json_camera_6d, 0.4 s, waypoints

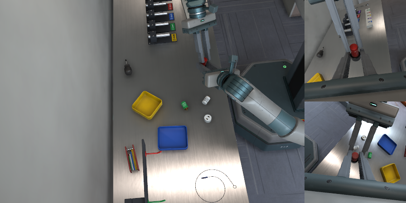R 207 -171 1234, 22 89 40, -86 37 -36, 20. L 206 -147 1259, -32 -40 86, 95 -18 26, 29. Camera 1187, -9 -49 -87
{"right": {"position": [0.207, -0.171, 1.234], "rotation": [0.463, 0.265, -0.846, -0.860, 0.366, -0.356], "gripper": 0.020}, "left": {"position": [0.206, -0.147, 1.259], "rotation": [-0.046, -0.897, -0.439, 0.948, -0.178, 0.265], "gripper": 0.029}}

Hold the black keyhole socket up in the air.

{"right": {"position": [0.208, -0.174, 1.228], "rotation": [0.611, 0.171, -0.773, -0.718, 0.531, -0.450], "gripper": 0.014}, "left": {"position": [0.206, -0.145, 1.263], "rotation": [-0.048, -0.903, -0.427, 0.949, -0.175, 0.262], "gripper": 0.021}}
